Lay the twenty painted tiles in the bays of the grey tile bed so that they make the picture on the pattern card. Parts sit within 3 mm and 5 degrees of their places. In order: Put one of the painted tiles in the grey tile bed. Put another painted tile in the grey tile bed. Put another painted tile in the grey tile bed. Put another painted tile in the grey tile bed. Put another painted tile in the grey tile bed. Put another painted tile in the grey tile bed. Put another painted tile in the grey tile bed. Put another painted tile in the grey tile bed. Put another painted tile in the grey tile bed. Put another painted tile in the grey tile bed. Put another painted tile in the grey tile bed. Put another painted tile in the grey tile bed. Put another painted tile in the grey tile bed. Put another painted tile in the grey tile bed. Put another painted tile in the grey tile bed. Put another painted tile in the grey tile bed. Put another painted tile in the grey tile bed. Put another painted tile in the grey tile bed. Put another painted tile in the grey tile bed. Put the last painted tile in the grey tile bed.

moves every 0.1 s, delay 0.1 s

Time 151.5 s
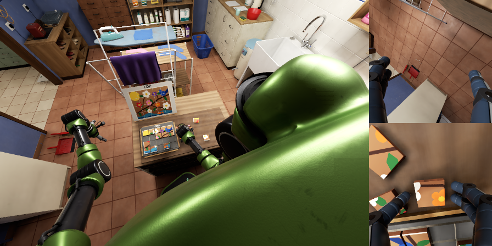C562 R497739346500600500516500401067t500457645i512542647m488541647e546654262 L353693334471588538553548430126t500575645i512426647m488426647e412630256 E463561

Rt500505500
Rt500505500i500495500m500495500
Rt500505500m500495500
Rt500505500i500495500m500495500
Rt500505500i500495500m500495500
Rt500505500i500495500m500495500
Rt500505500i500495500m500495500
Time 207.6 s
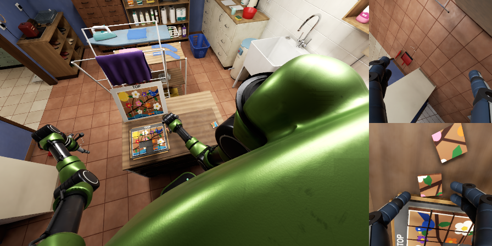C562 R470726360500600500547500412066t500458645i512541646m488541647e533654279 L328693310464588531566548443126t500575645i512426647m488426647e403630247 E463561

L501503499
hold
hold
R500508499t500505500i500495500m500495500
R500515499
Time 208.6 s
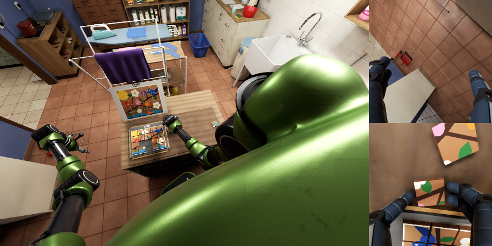C562 R470731360500600500547500412052t500465645i512534646m488534647e533654279 L328692310464588531566548443126t500575645i512426647m488426647e403630246 E463561

R501500500t500505500i500495500m500495500
Rt500499500i500495500m500495500
R501499500t500499500i500501500m500499500
R501492500t500503499i500497499m500497499
R499483499500501500500t500508499i500496499m500496499
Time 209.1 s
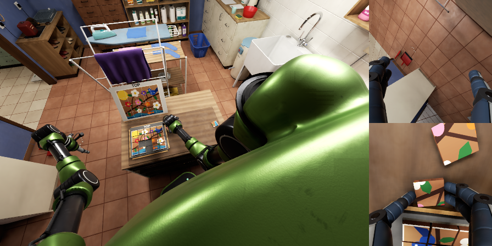C562 R470731360500600500547500412047t500467645i512531647m488531647e532654280 L328692310464588531566548443126t500575645i512426647m488426647e403630247 E463561

R493473494499507500500t500511498i500493499m500494499
R484469488498516499500
R472472479497529499500i500492499m500493499
R461479473496541499500
R452487468495549499500
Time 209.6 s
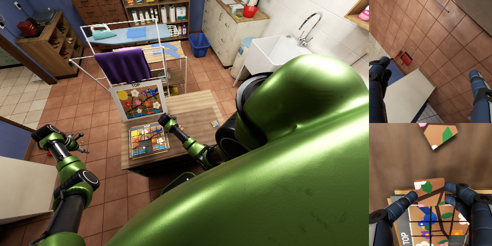C562 R464721355500600497529497404044t500470645i512530647m488530647e531654280 L328692310464588531566548443126t500575645i512426647m488426647e403630247 E463561

R448493465494554500500
R446497464494555501500
R446499463494556502500
R447499463494556503500
R448499462494556503500
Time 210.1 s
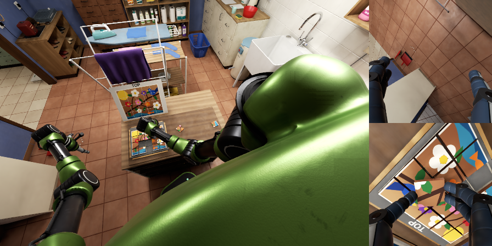C562 R443719341494599491455489411044t500470645i512530647m488530647e515650286 L329693310464588531566548443126t500575645i512426647m488426647e403630246 E463561

R449500463495555504500
R452502465496552504500
R460504471497543504500
R470504477498534503500
R483503486498521502500
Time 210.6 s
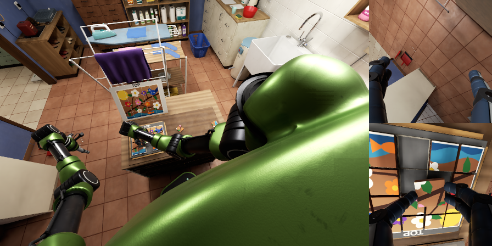C562 R423720327483598494409482463044t500470645i512530647m488530647e496642291 L329693310464588531566548443126t500575645i512426647m488426647e403630246 E463561

hold
hold
hold
R501499500
hold
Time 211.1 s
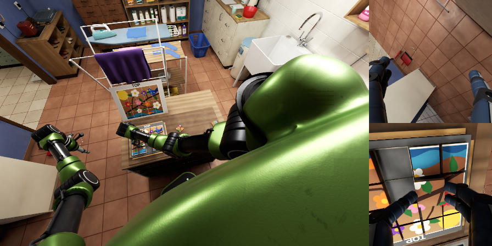C562 R419721324481598495405480476044t500470645i512530647m488530647e491639291 L329692310464588531566548443126t500575645i512426647m488426647e403630246 E463561

R501502500499500501500
R501507500497500502500
R501511501497499503500
R501511501
R502508500
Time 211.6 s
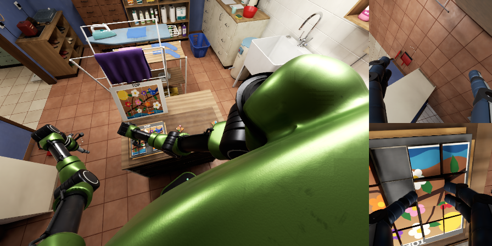C562 R419724324479598492405478476044t500470645i512530647m488530647e491639292 L329693310464588531566548443126t500575645i512426647m488426647e403630246 E463561

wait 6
R502499500
hold
hold
R502499500500501500500t500504499i500496499m500496499
Rt500499500i500499500m500499500
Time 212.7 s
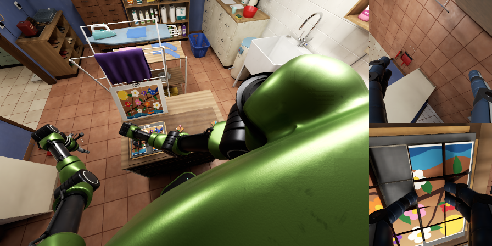C562 R419725324479597492406477476044t500470645i512530647m488530647e491639292 L329693310464588531566548443126t500575645i512426647m488426647e403630246 E463561

Rt500498500i500502500m500502500
R502498500t500497500i500503500m500503500
R502491500t500497500i500504500m500504500
R503484500500499500500t500492500i500508500m500508500
R511482504500497499500t500491500i500509500m500508500
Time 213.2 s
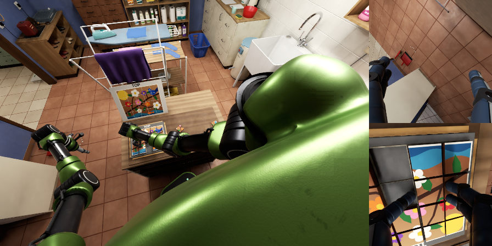C562 R420724324479597492406477476051t500466645i512534647m488534647e491639292 L329693310464588531566548443126t500575645i512426647m488426647e403630246 E463561

R521484509500495498500i500507500
R537489517501492497500
R549492523502490496500m500502500
R559496528502487495500
R564498530503486495500
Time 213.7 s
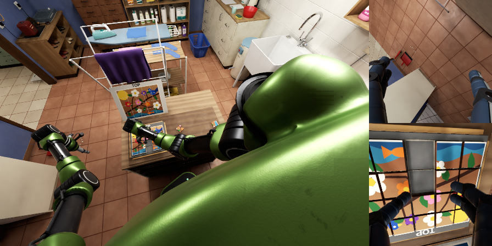C562 R431719330483598491408481467066t500458645i512541647m488541647e499644291 L329693310464588531566548443126t500575645i512426647m488426647e403630246 E463561

R565499531503486495500
R566499531504486495500
R566499531504486495500
R567500531504485495500
R567501531504485495500
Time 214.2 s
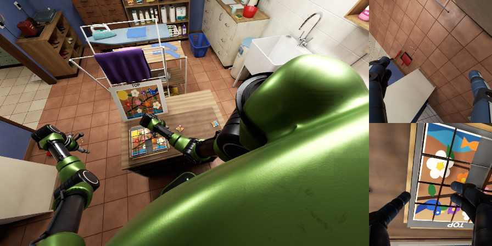C562 R457718343491599493415488448067t500458645i512541647m488541647e516650288 L328692310464588531566548443126t500575645i512426647m488426647e403630246 E463561

R566502531505485495500
R564506530505486495500
R561510528505487496500
R551516524504489496500
R540519518504491497500
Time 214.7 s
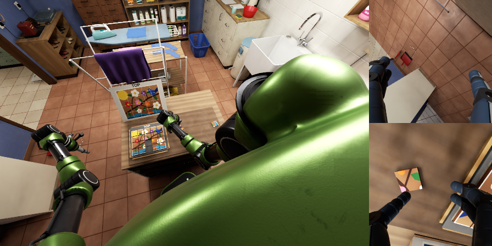C562 R483721356498600497427496432067t500458645i512541647m488541647e529654283 L328692310464588531566548443126t500575645i512426647m488426647e403630246 E463561

R524515511
hold
R504502501501499500500
R501500500
hold
hold
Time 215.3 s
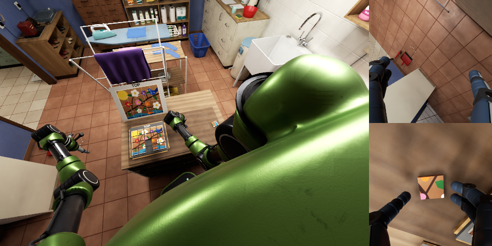C562 R491725360500600500432500427067t500458645i512541647m488541647e532654281 L328692310464588531566548443126t500575645i512426647m488426647e403630247 E463561

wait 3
R499499499
hold
hold
R501500500
hold
hold
R502508498t500505501i500495500m500495500
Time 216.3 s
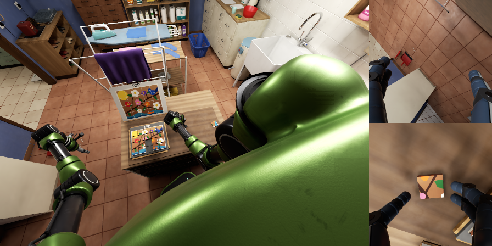C562 R491725360500600500432500427067t500458645i512541647m488541647e532654281 L328692310464588531566548443126t500575645i512426647m488426647e403630247 E463561

R502516497
R502518497t500505500i500495500m500495500
R501513498t500505500i500495500m500495500
R501507499t500505500i500495500m500495500
Rt500505500i500495500m500495500
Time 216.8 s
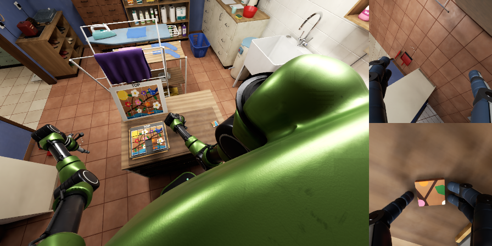C562 R491731360500600500432500427054t500464646i512535647m488535647e532654281 L328692310464588531566548443126t500575645i512426647m488426647e403630247 E463561

Rt500505500i500495500m500495500
Rt500505500i500495500m500495500
Rt500505500i500494500m500495500
R502499500t500500499m500499500
R502492500t500501500i500499500
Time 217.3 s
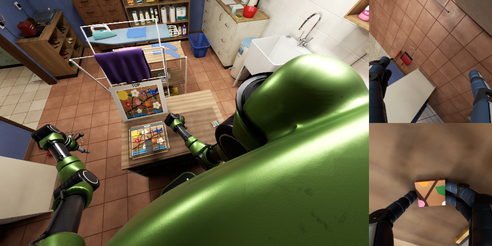C562 R491731360500600500432500427046t500469646i512532647m488532647e532654282 L328693311464588531566548443126t500575645i512426647m488426647e403630247 E463561

R500484499500499500500t500505499i500497499m500496499
R491473494501495500500t500509498i500495498m500494498
R481468488502490499500t500511497i500493498m500492498
R466471480503484498500t500510498
R454479473503478497500t500509498
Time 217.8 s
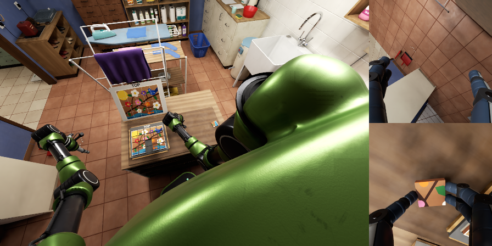C562 R488723358500600501436501423044t500471645i512531646m488531646e533654279 L328692310464588531566548443126t500575645i512426647m488426647e403630246 E463561

R444488468504474497500i500493499
R439495466504471498500
R437498465505470499500
R436499464505469499500
R436500463505469499500
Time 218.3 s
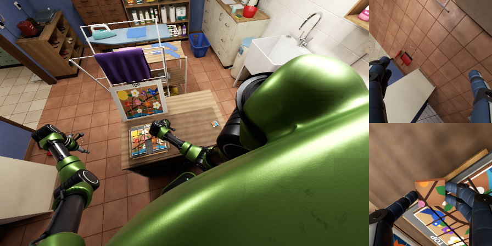C562 R465719345503600508470509405044t500471645i512531647m488531646e531654278 L328693310464588531566548443126t500575645i512426647m488426647e403630247 E463561

R437500464505469500500
R439501465505470501500
R442503467504472501500
R451504472504476501500
R463506478503481501500
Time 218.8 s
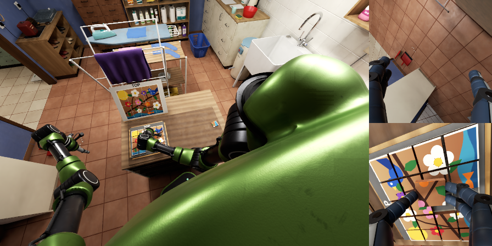C562 R439720331499599516511516402044t500471645i512531647m488531646e524653278 L328692310464588531566548443126t500575645i512426647m488426647e403630247 E463561

R478504487
hold
hold
R500499499499499501500
hold
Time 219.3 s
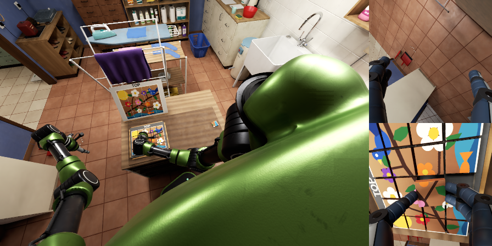C562 R431721327496598518524518405044t500471645i512531647m488531646e520653277 L328692310464588531566548443126t500575645i512426647m488426647e403630247 E463561

hold
hold
R501506501501500500500
R501511501
R501513501502500500500
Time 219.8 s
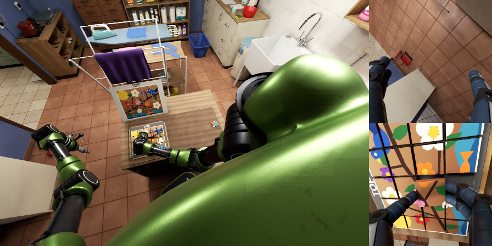C562 R431722327496598518524518405044t500471645i512531647m488531646e520653277 L328693310464588531566548443126t500575645i512426647m488426647e403630247 E463561

R501510500
R501506500
hold
hold
hold
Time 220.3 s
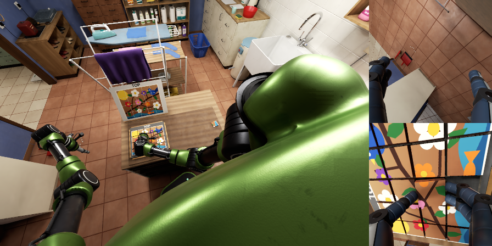C562 R431725327496598519524519405044t500471645i512531647m488531646e519652278 L328692310464588531566548443126t500575645i512426647m488426647e403630247 E463561

hold
hold
R502500499
R503500499
hold
R502499500
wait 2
Rt500504499i500496499m500496499
R501499500500501500500t500499500i500499500m500499500
Rt500498500i500502500m500502500
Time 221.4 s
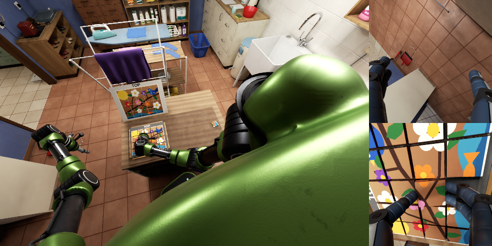C562 R431726327496598519524519405044t500470645i512531647m488531646e519652278 L328693310464588531566548443126t500575645i512426647m488426647e403630247 E463561

R501498499500500500500t500498500i500503500m500503500
R501492499t500497500i500504500m500504500
R503485500500500500500t500492500i500508500m500508500
R512482503499503500500t500490500m500508500
R525483508499507500500
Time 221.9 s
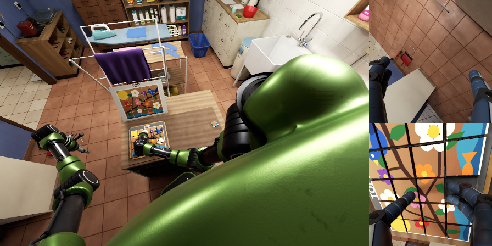C562 R432723327496598519524519405057t500464645i512537647m488537647e520653277 L328693310464588531566548443126t500575645i512426647m488426647e403630247 E463561

R543487514498512500500i500503500
R557492518498517500500m500501500
R568495522497520500500
R574498524497522500500
R577499524497523500500
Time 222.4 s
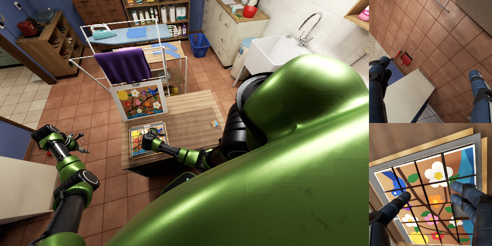C562 R451719334499599516504516401066t500458645i512541647m488541646e530654275 L328692310464588531566548443126t500575645i512426647m488426647e403630247 E463561

R577500524497523500500
R578500524498523500500
R578500525498523500500
R578500525497524500500
R577499525497524500500
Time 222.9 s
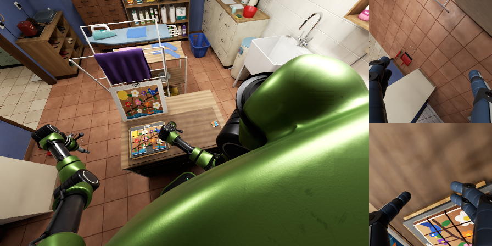C562 R482719344503599511472511405066t500458645i512541647m488541646e543655269 L328692310464588531566548443126t500575645i512426647m488426647e403630247 E463561

R577499525498524500500
R578500524498523500500
R578500525498523501500
R578500525498523501500
R578500525498523501500
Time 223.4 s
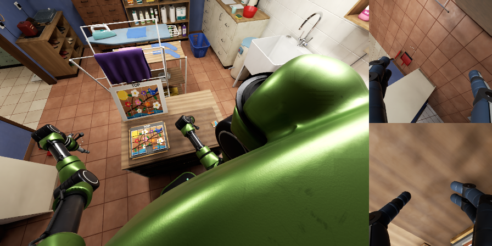C562 R513719355503600505442506418066t500458645i512541647m488541646e545654263 L328692311464588531566548443126t500575645i512426647m488426647e403630247 E463561

R579500525498523501500
R579501525498523501500
R579502525499523501500
R576505525499523501500
R572509523499521501500
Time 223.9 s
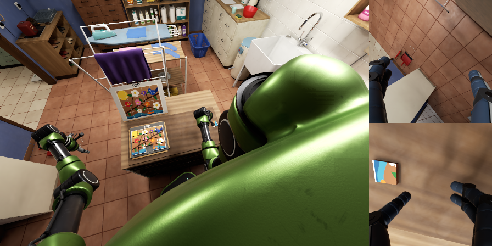C562 R545719365501600501419502441066t500458645i512541647m488541646e539655267 L328692311464588531566548443126t500575645i512426647m488426647e403630247 E463561

R561515520499518501500
R548518515499514500500
R529514510500509500500
R515507505
R505502501
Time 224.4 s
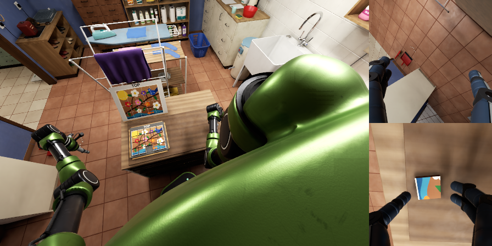C562 R565725371499600499408499460066t500458645i512541647m488541646e539654280 L328692310464588531566548443126t500575645i512426647m488426647e402630246 E463561

hold
hold
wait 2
R500500500
R499500500
hold
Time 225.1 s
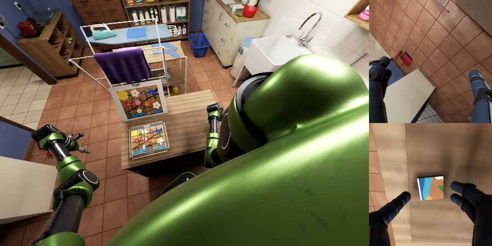C562 R566726372500600500408500461066t500458645i512541647m488541646e540654280 L328692310464588531566548443126t500575645i512426647m488426647e402630246 E463561

hold
R500499499
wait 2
R501507498t500505500i500495500m500495500
R500514498
R500516498t500505500i500495500m500495500
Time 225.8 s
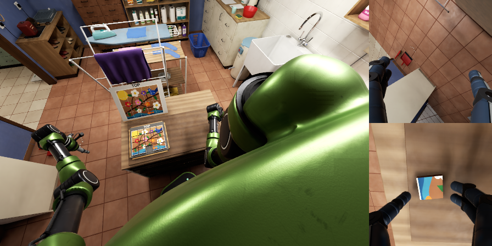C562 R566726372500600500408500461065t500459645i512541647m488541647e540654281 L328692310464588531566548443126t500575645i512426647m488426647e402630247 E463561

R500513499t500505500i500495500m500495500
Rt500505500i500495500m500495500
R501503499t500505500i500495500m500495500
Rt500505500i500495500m500495500
Rt500505500i500495500m500495500
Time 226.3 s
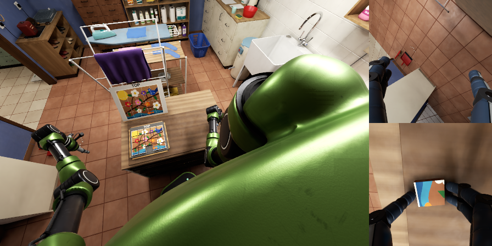C562 R566731372500600500408500461050t500467645i512533647m488533647e540654281 L328692310464588531566548443126t500575645i512426647m488426647e402630246 E463561

Rt500500501i500495500m500495500
R500498499t500502500i500498500m500498500
R500491499t500506499i500496499m500496499
R499483498t500510497i500495498m500495498
R490473495500504500500i500494498
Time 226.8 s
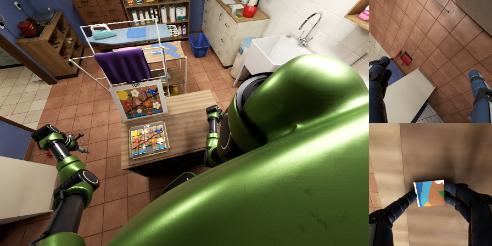C562 R566730372500600500408500461045t500469646i512530647m488530647e540654281 L328692310464588531566548443126t500575645i512426647m488426647e402630246 E463561

R478469489500508500500t500510498i500493499m500493499
R460472482500515501500i500492499m500492499
R446479475499520502500
R434488470499525504500t500508498
R429494468500527504500
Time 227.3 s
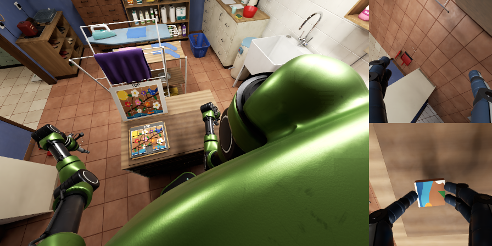C562 R552719366499600500403499477044t500470645i512530647m488530647e539655276 L328692310464588531566548443126t500575645i512426647m488426647e402630247 E463561

R427497466504528506500
R426496466508528509500
R426494465512528513500
R427492464514528516500
R427493464512528519500
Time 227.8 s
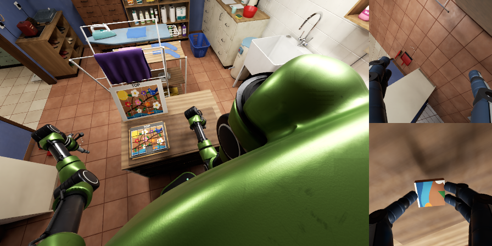C562 R522717353490599512402488515044t500470645i512530647m488530647e540655268 L328692310464588531566548443126t500575645i512426647m488426647e403630246 E463561

R427494464509527520500
R427496465504526520500
R426497466500526520500
R426499466496526518500
R425499466494526516500
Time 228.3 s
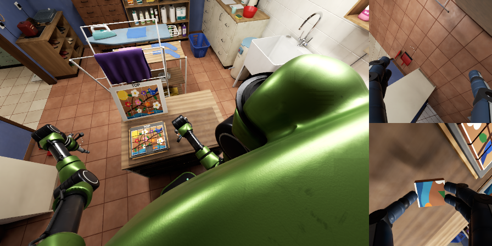C562 R492715339474592529420462547044t500470645i512530647m488530647e546654263 L328692311464588531566548443126t500575645i512426647m488426647e402630247 E463561

R425501466491526513500
R425501466489527511500
R424503466487527507500
R424504467487527503500
R425507468487527497500
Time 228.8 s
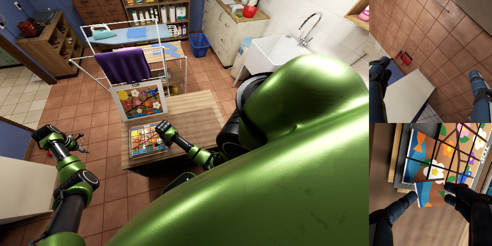C562 R461716325472591529450460577044t500470645i512530647m488530647e540655271 L328692311464588531566548443126t500575645i512426647m488426647e403630247 E463561

R429509470487526493500
R440510474489522489500
R453511479491517488500
R471508487494510491500
R486504493496505495500
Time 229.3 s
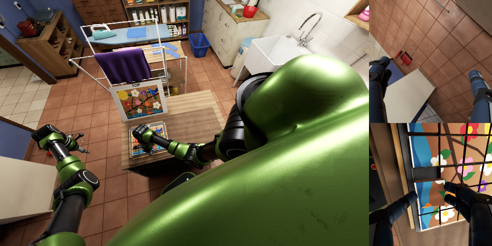C562 R437720314492597522474477594044t500470645i512530647m488530647e517652282 L329693310464588531566548443126t500575645i512426647m488426647e403630247 E463561

hold
R501499499
hold
hold
hold
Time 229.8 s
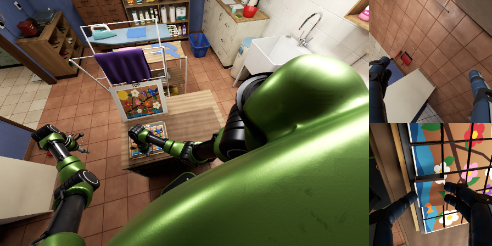C562 R434721313495598520475480595044t500470645i512530647m488530647e511650284 L328692310464588531566548443126t500575645i512426647m488426647e403630247 E463561

R500505501501500501500
R500510502501501502500
R501512502
R501510501
R501506500
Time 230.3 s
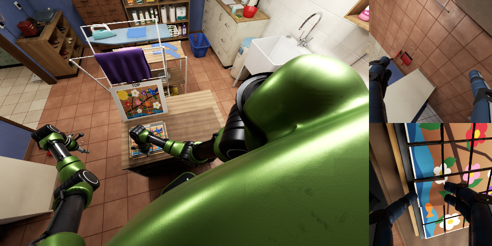C562 R434724314494598520476479595044t500470645i512530647m488530647e511650284 L329693310464588531566548443126t500575645i512426647m488426647e403630247 E463561

R501502499501500500500
R501500499
hold
hold
hold
hold
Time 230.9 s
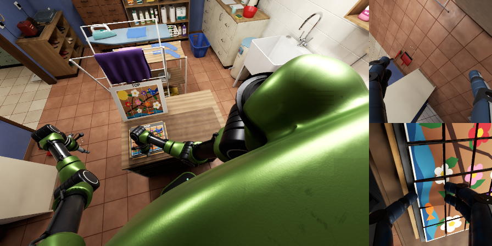C562 R434725314494598521476478595044t500470645i512530647m488530647e511650284 L329693310464588531566548443126t500575645i512426647m488426647e403630247 E463561

R502499500
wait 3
Rt500507499i500494499m500494499
Rt500502500i500498500m500498500
Rt500499500i500501500m500501500
R501498500t500498500i500502500m500502500
R501491500t500497500i500503500m500503500
R503482500500501501500t500496500i500504500m500504500
R512470503500506502500t500488500i500512500m500512500
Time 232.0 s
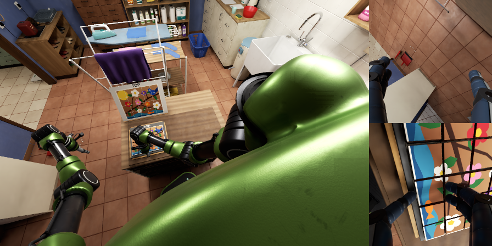C562 R434724314494598521477478595049t500467645i512533647m488533647e511650284 L329693310464588531566548443126t500575645i512426647m488426647e403630247 E463561

R524462507499513503500t500488500i500512500m500512500
R540462512497523502500
R553469517495531501500
R564481521493537499500t500498500
R569490523492540498500
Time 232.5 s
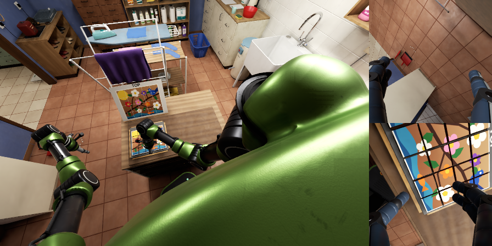C562 R447711318497598519503481598073t500455645i512545647m488545647e522653281 L329692310464588531566548443126t500575645i512426647m488426647e403630247 E463561

R571496524491542499500
R572499524492543501500
R573500523493543502500
R573500522495542503500
R570501522496541503500
